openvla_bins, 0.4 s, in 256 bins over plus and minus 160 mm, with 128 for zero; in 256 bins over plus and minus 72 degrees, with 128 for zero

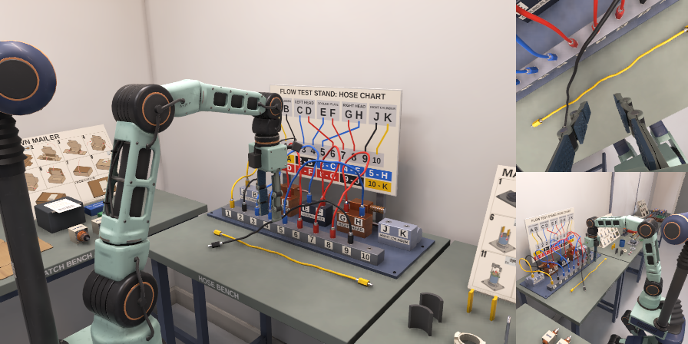R 32 102 1168, 4 96 29, 54 22 -81, 47. Base. Camera 572, -4 -96 -29

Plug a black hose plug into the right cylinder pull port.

49 136 171 114 147 170 86 128 128 128
